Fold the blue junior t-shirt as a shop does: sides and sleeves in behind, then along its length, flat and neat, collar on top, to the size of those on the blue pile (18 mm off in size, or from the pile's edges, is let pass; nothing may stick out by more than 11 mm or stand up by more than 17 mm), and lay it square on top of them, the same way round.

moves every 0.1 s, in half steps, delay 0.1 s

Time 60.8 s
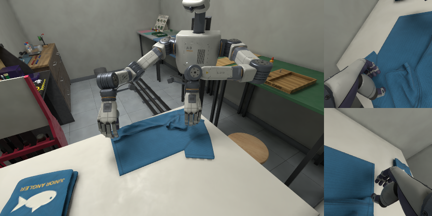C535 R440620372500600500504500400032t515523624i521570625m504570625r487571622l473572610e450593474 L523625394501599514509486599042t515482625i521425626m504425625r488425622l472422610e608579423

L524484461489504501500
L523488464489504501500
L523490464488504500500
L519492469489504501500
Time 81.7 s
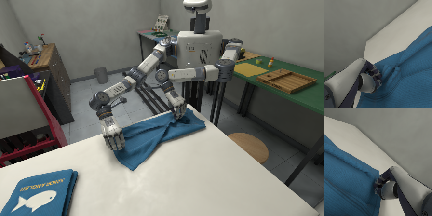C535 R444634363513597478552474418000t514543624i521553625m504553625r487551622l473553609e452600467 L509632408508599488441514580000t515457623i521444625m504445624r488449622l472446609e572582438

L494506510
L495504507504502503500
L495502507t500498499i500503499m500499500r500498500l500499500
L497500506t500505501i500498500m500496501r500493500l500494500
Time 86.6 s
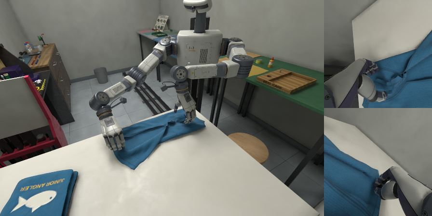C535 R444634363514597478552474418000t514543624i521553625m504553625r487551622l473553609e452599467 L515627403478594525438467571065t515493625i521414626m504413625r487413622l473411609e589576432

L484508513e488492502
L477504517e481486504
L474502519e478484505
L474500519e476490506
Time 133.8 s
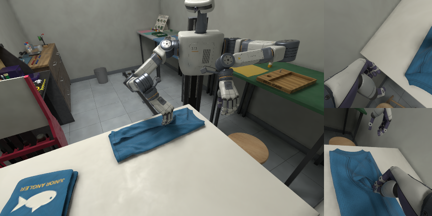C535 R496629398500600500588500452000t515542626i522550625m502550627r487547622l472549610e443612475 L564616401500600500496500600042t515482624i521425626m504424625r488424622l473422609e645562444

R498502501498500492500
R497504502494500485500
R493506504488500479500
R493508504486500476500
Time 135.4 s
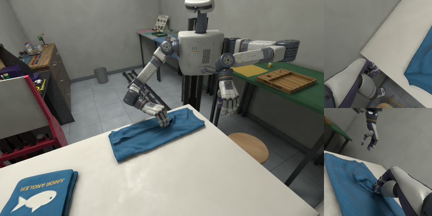C535 R496633398547585474574447460000t515542626i522549625m502551627r487547622l472549610e443629494 L564616401500600500496500600042t515482624i521425626m504424625r488424622l473422609e645562444

hold
R500498500t502516494i498493497m502495496r500503500l500503500
Rt501503498i499504501m501502498r500508500l500506500
Rt500494499i499511501m501507498r500508500l500511500
Rt501492499i499509499m501507498r500508500
Rt500491499i499506498m501506499r500506500
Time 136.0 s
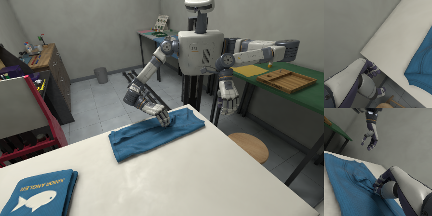C535 R496633398546585474574447459000t515541624i521556626m503555625r487554622l472557609e443629494 L564616401500600500496500600042t515482624i521425626m504424625r488424622l473422609e645562444

Rt500495500i500502499m501503500l500503500
Rt500499500
Rt500496500i500503500m500503500r500504500l500505500
R500498500t500497500i500503500r500504500
R500496500t500494500i500506500m500506500r500507500l500506500
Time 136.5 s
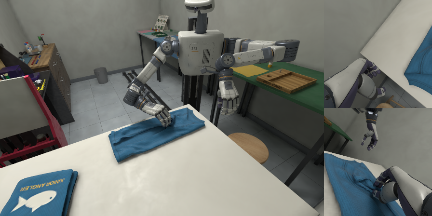C535 R496633398546585474574447459013t515533624i521561625m504561625r487561622l472563609e443629494 L564616401500600500496500600042t515482624i521425626m504424625r488424622l473422609e645562444

R495494503501496502500t500494500i500506500m500506500r500506500l500506500
R490492506501490502500
R485490511502484503500
R482488512502482503500
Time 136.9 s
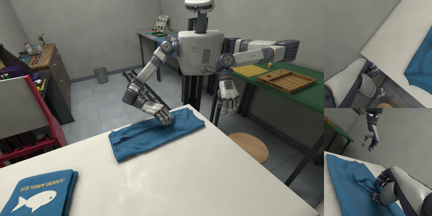C535 R495632399547585476576448462025t515527624i521567625m504567625r487567622l472570609e443628493 L564616401500600500496500600042t515482624i521425626m504424625r488424622l473422609e645562444

R484486516503480505500
R485484518503480505500
R487482518501480506500
R489482517500480504500
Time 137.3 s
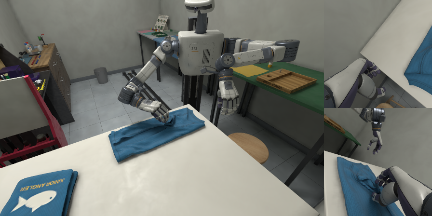C535 R492629402546587484582451471026t515526624i521567625m504567625r487568622l472570609e442625491 L564616401500600500496500600042t515482624i521425626m504424625r488424622l473422609e645562444

R493484516502482503500
R496486514502486503500
R498492508
hold
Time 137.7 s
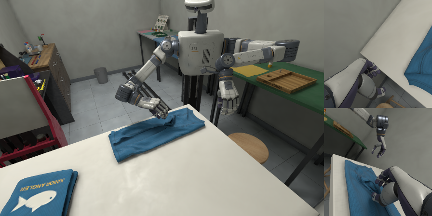C535 R490626405546588489586453480026t515526624i521567625m504567625r487568622l472570609e441622488 L564616401500600500496500600042t515482624i521425626m504424625r488424622l473422609e645562444

hold
R500500500
hold
R504502503500496500500
R512504505500490500500
R520508507501486497500
R525510509501482497500
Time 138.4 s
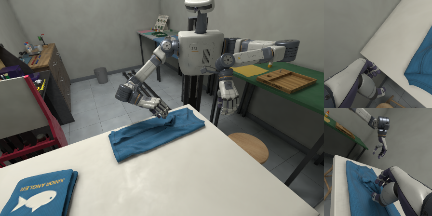C535 R491626406546588490587453482026t515526624i521567625m504567625r487568622l472570609e441622487 L564616401500600500496500600042t515482624i521425626m504424625r488424622l473422609e645562444

R529512511501480497500
R532514512499476498500
R532516512499476498500
R528516509501478497500
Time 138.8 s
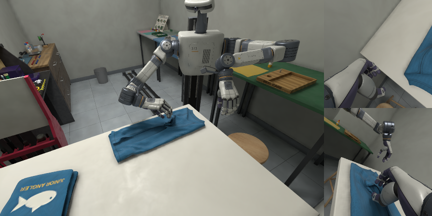C535 R496629408548588497587452494026t515526624i521567625m504567625r487568622l472570609e444623484 L564616401500600500496500600042t515482624i521425626m504424625r488424622l473422609e645562444

R525518509501480497500
R520518507501482497500
R519514505499486498500
R516508505
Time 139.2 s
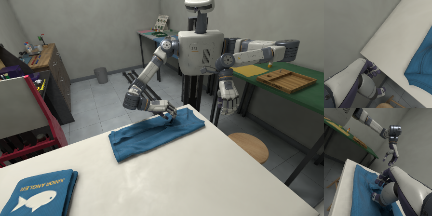C535 R501632410550587503587450505026t515526624i521567625m504567625r487568622l472570609e448624480 L564616401500600500496500600042t515482624i521425626m504424625r488424622l473422609e645562444

R518504504
R519502505
R521502504
R520502503
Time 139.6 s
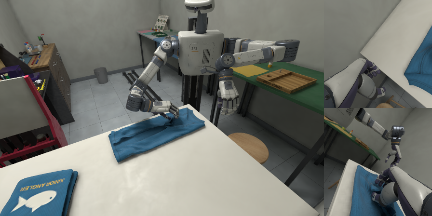C535 R504633411550587505586450508026t515526624i521567625m504567625r487568622l472570609e450625480 L564616401500600500496500600042t515482624i521425626m504424625r488424622l473422609e645562444

R514500501
hold
R503500501
hold
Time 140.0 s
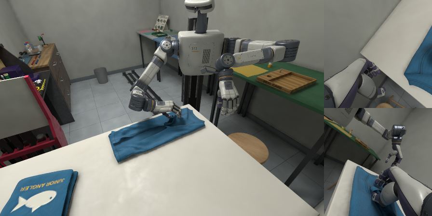C535 R507633412550587505586450508026t515526624i521567625m504567625r487568622l472570609e451626480 L564616401500600500496500600042t515482624i521425626m504424625r488424622l473422609e645562444

hold
Rt500501500i500501500r500499500l500498500
R501500502t500503500r500496500l500495500
R502500503t501508499i500498500m500499500
R502500503t500503500m500496500l501498500
R500500504t500503500i500495500r500496500l501497500
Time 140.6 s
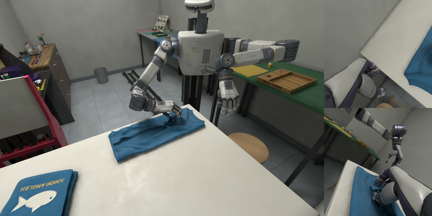C535 R508633412550587505586450508020t515531624i521566625m504566625r487564622l472565610e451626480 L564616401500600500496500600042t515482624i521425626m504424625r488424622l473422609e645562444

Rt500502501m500496501
R497502502i500492500m500496500r500494500l500494500
R494502501t500503500i500497500m500495500
R493502499t500505500i500497501m500494500r500494500l500494500
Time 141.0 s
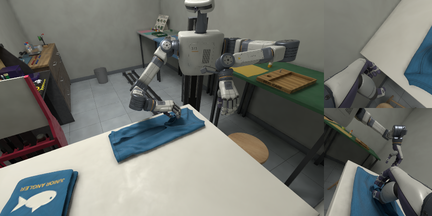C535 R507633412550587504586450508013t515533625i521561625m504562625r487559622l473561610e450627480 L564616401500600500496500600042t515482624i521425626m504424625r488424622l473422609e645562444

R493500499i500496500m500495500r500494500l500494500
R493500499t500504500m500495500r500494500l500494500
Rt500505500i500494500m500495500r500494500l500494500
Rt500505500i500495500m500495500r500494500l500494500
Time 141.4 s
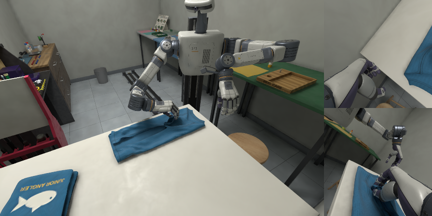C535 R506633412550587505586450508004t515537625i521557625m504555625r487552622l472554610e450626481 L564616401500600500496500600042t515482624i521425626m504424625r488424622l473422609e645562444

Rt500505500i500495500m500495500
Rt500507499i500493499m500494499
Rt500508499i500493499m500494499
Rt500504499m500497499
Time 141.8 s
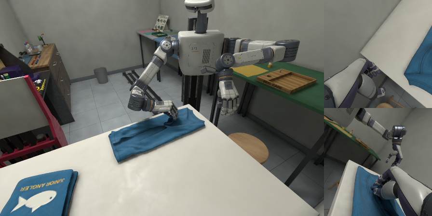C535 R506633412550587505586450508000t515539626i522554626m504551626r487547622l472549610e450626481 L564616401500600500496500600042t515482624i521425626m504424625r488424622l473422609e645562444

Rt500512496i499493497m500496498
Rt501520493i498490496m500494497
Rt502525491i498489495m501493496
Rm501494497
R501500502500504500500
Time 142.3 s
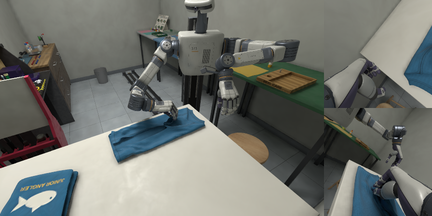C535 R506633412550587505586450508000t514538626i521551626m504549626r487547622l472549610e450626481 L564616401500600500496500600042t515482624i521425626m504424625r488424622l473422609e645562444

R500498504500510500500
R499498507499518498500e480506530
R501496511499522498500
R501496513501526497500
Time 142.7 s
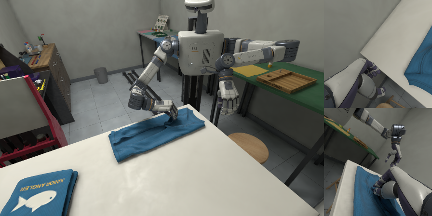C535 R506633413550587502587450503000t514538626i520551626m504550626r487547622l472549610e448627483 L564616401500600500496500600042t515482624i521425626m504424625r488424622l473422609e645562444

R502494515501528497500
R502496515500530496500
R502498515498530497500
R502500515498532497500
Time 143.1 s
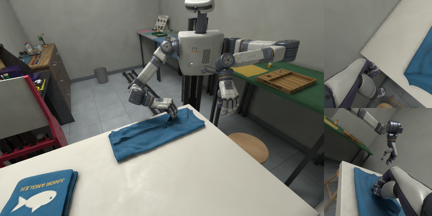C535 R506632415551586493585449488000t514538626i520551626m504550626r487547622l472549610e444629493 L564616401500600500496500600042t515482624i521425626m504424625r488424622l473422609e645562444

R502502515499532498500
R503502514499530498500
R503504514498528497500
R502504512500526496500
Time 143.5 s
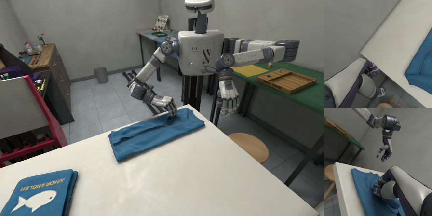C535 R507632417549585482580447472000t514538626i520551626m504550626r487547622l472549610e441631503 L564616401500600500496500600042t515482624i521425626m504424625r488424622l473422609e645562444

R501504511501522497500
R501504506500516500500
R502502503
hold
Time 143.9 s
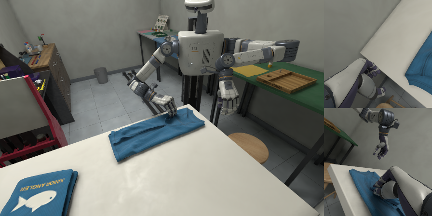C535 R507633419548584474574446460000t514538626i520551626m504550626r487547622l472549610e439632511 L564616401500600500496500600042t515482624i521425626m504424625r488424622l473422609e645562444

hold
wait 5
R500500500499500498500
R501502497498500497500
R502502495496500493500
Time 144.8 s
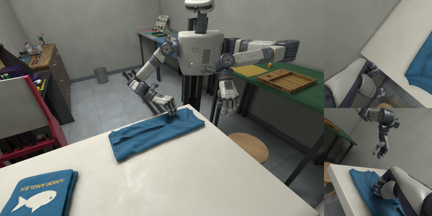C535 R507633419547584474574446460000t514538626i520551626m504550626r487547622l472549610e439632511 L564616401500600500496500600042t515482624i521425626m504424625r488424622l473422609e645562444

R502504492494500490500
R503504489493500488500
R504504491493500488500
R504502491494500490500
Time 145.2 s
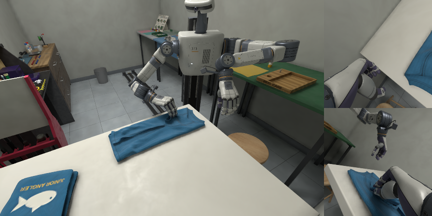C535 R508634418552580471571440462000t514538626i520551626m504550626r487547622l472549610e442635512 L564616401500600500496500600042t515482624i521425626m504424625r488424622l473422609e645562444

R502500495t502518494i500493498m500497498r500503500l500503500
R501496497t501508497i500499499m500502499r500506500l500505500
R500494500t501494499i501512501m500513500r500514500l500515500
R501494502t501492498i500512499m500514499l500514500
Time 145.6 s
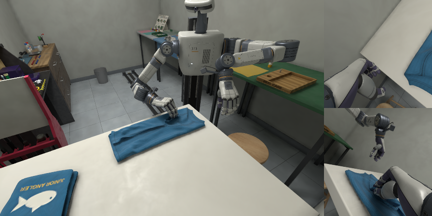C535 R508633417556577469568436464000t514538626i521551626m504550626r487550622l472551610e444637512 L564616401500600500496500600042t515482624i521425626m504424625r488424622l473422609e645562444

Rt501491498i500513498l500509500
Rt500495500i500506499m500504500r500504500l500504499
Rt500499500i500501500
Rm500499500
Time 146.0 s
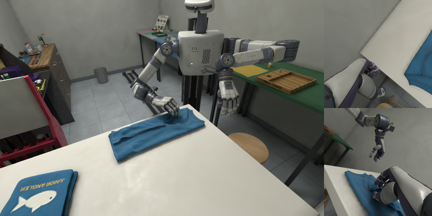C535 R508633417556577469568436464019t515530624i521564625m504564625r487562622l472564609e444637512 L564616401500600500496500600042t515482624i521425626m504424625r488424622l473422609e645562444

Rt500501500r500501500
R498500501
R493496504505502504500
R486494508508506510500
R483488510511508516500
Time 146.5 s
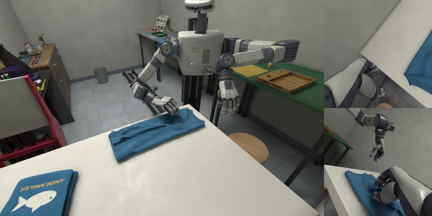C535 R508632417555578470568438462017t515531624i521563625m504563625r487563622l472565609e443636512 L564616401500600500496500600042t515482624i521425626m504424625r488424622l473422609e645562444

R479486512512508518500
R478478510514508522500
R478476510514510522500
R480472509515510523500
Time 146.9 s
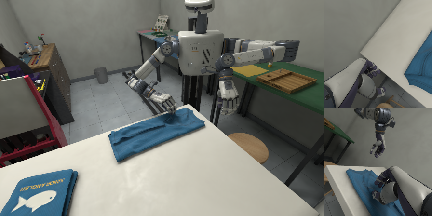C535 R503630419543587474573450454017t515531624i521563625m504563625r487563622l472565609e436629512 L564616401500600500496500600042t515482624i521425626m504424625r488424622l473422609e645562444

R482470508514510522500
R485470506514508522500
R489472504512508521500
R490476503510506517500
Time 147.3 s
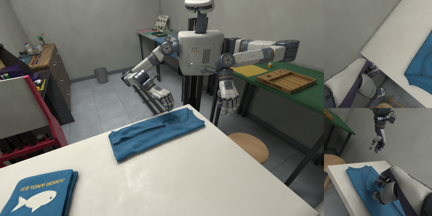C535 R500625421529594480576465445017t515531624i521563625m504563625r487563622l472565609e430620509 L564616401500600500496500600042t515482624i521425626m504424625r488424622l473422609e645562444

R492480502508506514500
R496488500
hold
hold
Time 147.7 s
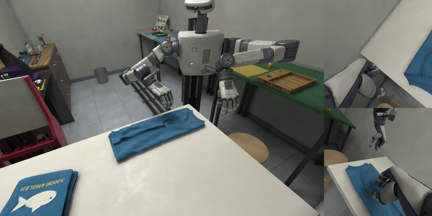C535 R498621421520597484576474441017t515531624i521563625m504563625r487563622l472565609e429615504 L564616401500600500496500600042t515482624i521425626m504424625r488424622l473422609e645562444

hold
R500502500
Re498490505 L500502500e499492498
Re499484507 Le499488498
Re500480509 Le499486498
Re503482510 L500502500e499488498
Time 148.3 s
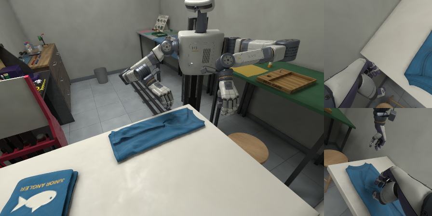C535 R498622421520597484577474441017t515531624i521563625m504563625r487563622l472565609e429614505 L564616401500600500496500600042t515482624i521425626m504424625r488424622l473422609e645561444

Re504478511 Le498486497
Re503474514 Le498482497
Re503472514 Le498480497
Re505472513 Le498480497
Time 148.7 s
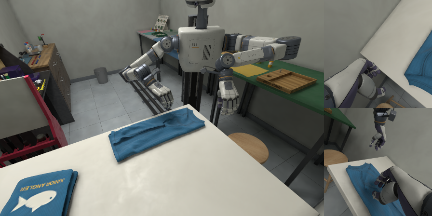C535 R498622421520597484577474441017t515531624i521563625m504563625r487563622l472565609e429610507 L564616400500600500496500600042t515482624i521425626m504424625r488424622l473422609e645558443

Re505470513 Le498480497
Re507470512 Le498480497
Re507470512 Le496480497
R500502500e507470512 Le496480497
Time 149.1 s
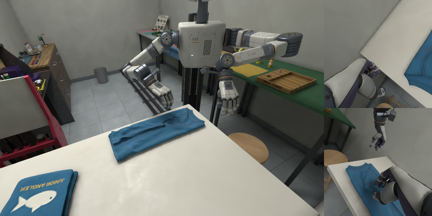C535 R498622421520597484577474441017t515531624i521563625m504563625r487563622l472565609e430604510 L564616401500600500496500600042t515482624i521425626m504424625r488424622l473422609e644555443

Re507470512 Le496480497
Re509470511 Le496480497
Re509470511 Le496480497
Re509468511 Le495478498
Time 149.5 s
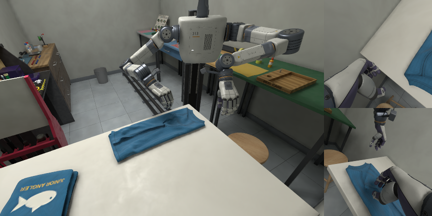C535 R498622421520597484577474441017t515531624i521563625m504563625r487563622l472565609e431599512 L564617401500600500496500600042t515482624i521425626m504424625r488424622l473422609e644551442

Re509468509 Le495478498
Re509468509 Le495478498
R500500500e508474507 L500500500e496482500
R500498500e507480505 Le497486499
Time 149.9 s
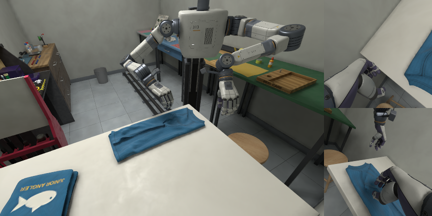C535 R498622421520597484577474441017t515531624i521563625m504563625r487563622l472565609e433593514 L564617401500600500496500600042t515482624i521425626m504424625r488424622l473422609e643547442

Re506486503 L500498500e498490501
Le497490499
hold
hold
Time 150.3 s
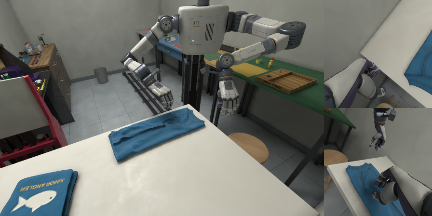C535 R498622421520597484576474441017t515531624i521563625m504563625r487563622l472565609e434590515 L564616401500600500496500600042t515482624i521425626m504424625r488424622l473422609e642544442

hold
hold
R503498498 L504498500 B500500499
R508498498500498500500 L507498501 B500500497
R511498496 L512500500500498500500 B500500494
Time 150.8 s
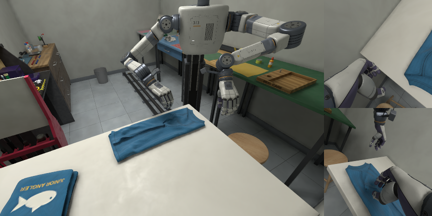C535 R498622421520597484576474441017t515531624i521563625m504563625r487563622l472565609e434590515 L564616401500600500496500600042t515482624i521425626m504424625r488424622l473422609e642544442

R515500494500496500500 L517500502 B500500491
R517500490500496500500 L522500502500496500500 B500500489
R521500488500494500500 L526500502500494500500 B500500488
R524500486500494500500 L531500501500492500500 B500500486
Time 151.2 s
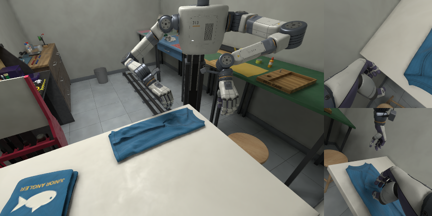C535 R498622422520597484576474441017t515531624i521563625m504563625r487563622l472565609e435591515 L564616401500600500497500600042t515482624i521425626m504424625r488424622l473422609e642544441

R531500485500492500500 L536500503500492500500 B500500484
R532500484500492500500 L539500501500492500500 B500500482
R536498482500492500500 L542500502500492500500 B500500480
R539500483500492500500 L545500502500492500500 B500500479
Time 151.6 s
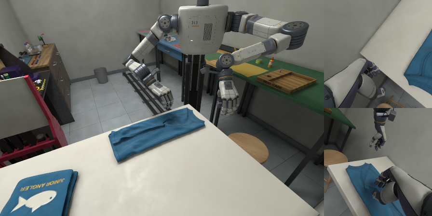C535 R498622422520597484577474441017t515531624i521563625m504563625r487563622l472565609e437593516 L564616401500600500496500600042t515482624i521425626m504424625r488424622l473422609e642544439

R542500481500490500500 L546498504500490500500 B500500478
R543500478500490500500 L550500504500490500500e534494515 B500500477
R543500478500490500500 L552500503500490500500e534492515 B500500476
R545500477500490500500 L552500503500490500500e537492516 B500500475
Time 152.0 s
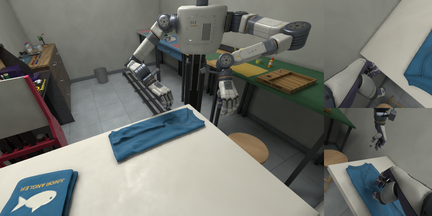C535 R498622422520597484576474441017t515531624i521563625m504563625r487563622l472565609e439596516 L564616401500600500496500600042t515482624i521425626m504424625r488424622l473422609e643544436

R546500479500488500500 L553500505500488500500e539494517 B500500475
R546498479500488500500 L553498505500488500500e540498519 B500500475
R546498479500490500500 L555500504502490499500e538500520 B500500475
R546500479500490500500 L552500503502490499500e543498520 B500500475
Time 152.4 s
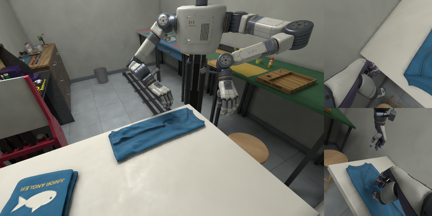C535 R497622422520597484576474441017t515531624i521563625m504563625r487563622l472565609e442598517 L564616401500600500496500600042t515482624i521425626m504424625r488424622l473422609e642543433

R546500479500490500500 L552500503500490500500e538494518 B500500476
R543502478500490500500 L550500504500490500500 B500500476
R540498478500490500500 L548500503500490500500 B500500477
R539498480500490500500 L545500502500490500500 B500500479
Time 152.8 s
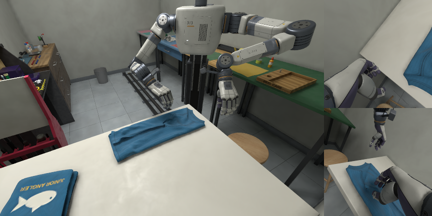C535 R497622422520597484576474440017t515531624i521563625m504563625r487563622l472565609e445599518 L563616401500600500497500600042t515482624i521425626m504424625r488424622l473422609e642542431

R537500484500490500500 L542500502500490500500 B500500481
R534500483500492500500 L540500503500492500500 B500500482
R531500485500494500500 L536500503500492500500 B500500483
R526500485500494500500 L531500503500494500500 B500500485
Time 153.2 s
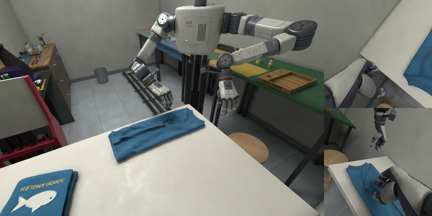C535 R498622422520597484576474441017t515531624i521563625m504563625r487563622l472565609e447600518 L563616401500600500497500600042t515482624i521425626m504424625r488424622l473422609e642542429

R524500489500494500500 L528500501500494500500 B500500487
R519500489 L523500501500496500500 B500500489
R517500493500496500500 L519500501 B500500491
R511500496 L514500501499498498500 B500500494
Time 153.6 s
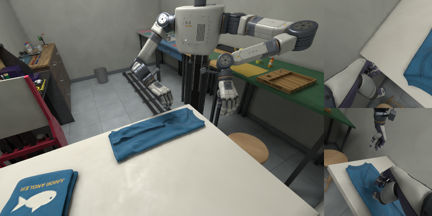C535 R497622422520597484576474440017t515531624i521563625m504563625r487563622l472565609e448600518 L563616401500600500497500600042t515482624i521425626m504424625r488424622l473422609e643542428

R507500496 L509500500 B500500496
L504500500500498500500
hold
hold
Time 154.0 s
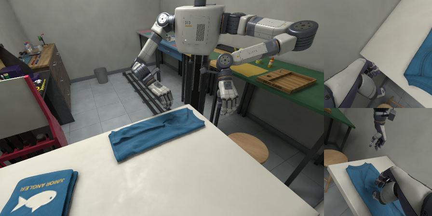C535 R498622422520597484576474440017t515531624i521563625m504563625r487563622l472565609e449600518 L564616401500600500497500600042t515482624i521425626m504424625r488424622l473422609e642542428

hold
R506500503503508501500t500487500i500512500m500512500r500511500l500512500 L494500501500508500500t500512500i500488500m500489500r500489500l500489500
R513500507503514501500t500475500i500524500m500521500r500525500l499523501 L490502503500516500500t500522500i500478500m500479500r500481500l500480497
R519500510503522501500t500468500i500532500m500528501r501527501l498527499 L484504504500524500500r500481500
R521498509505524502500t500476500m500522501l500520496 L483504507500528500500r500488499l500491497
